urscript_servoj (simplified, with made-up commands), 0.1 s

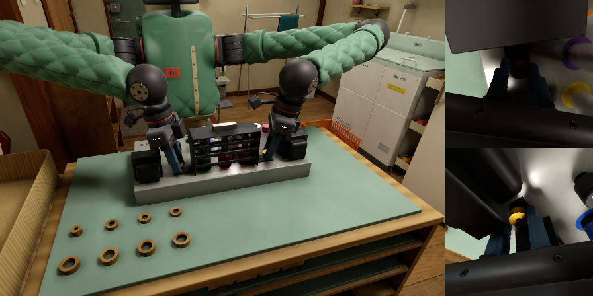R joints 113 42 -111 112 -75 65 -5, 730 -93 82, 8 23 -97, -94 34 0, 22. L joints 107 47 -103 109 111 -76 -51, 727 150 82, -8 -23 -97, -94 33 -1, 24. Torso joints 488. Base. Camera 1303 -129 470, -83 22 -51, 25 97 0
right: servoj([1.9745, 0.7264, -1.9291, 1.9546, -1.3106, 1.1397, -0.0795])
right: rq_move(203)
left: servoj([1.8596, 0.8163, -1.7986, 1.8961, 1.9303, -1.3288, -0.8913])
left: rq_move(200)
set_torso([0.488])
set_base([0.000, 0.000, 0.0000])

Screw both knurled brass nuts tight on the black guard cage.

right: servoj([2.0070, 0.7185, -1.9658, 1.9752, -1.3503, 1.1132, 0.1423])
right: rq_move(169)
left: servoj([1.8380, 0.8028, -1.7732, 1.8722, 1.9510, -1.3829, -1.0894])
left: rq_move(165)
set_base([0.000, 0.000, 0.0001])
